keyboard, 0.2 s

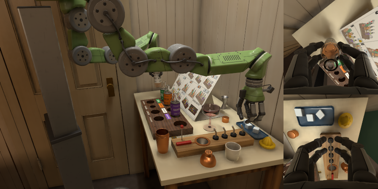R 432 417 701, 0 100 -1, 15 -1 -99, 20, tips 18 -18 147, 18 18 146, -18 18 146, -18 -18 147. L 84 346 1264, 11 98 14, 89 -4 -45, 33, tips 19 24 146, 18 -25 146, -18 -25 146, -18 25 146. Base. Camera 529, -3 36 93, 100 7 0

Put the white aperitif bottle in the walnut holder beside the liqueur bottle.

R> x1 L> d38 r16 s35 q6 l1 x15
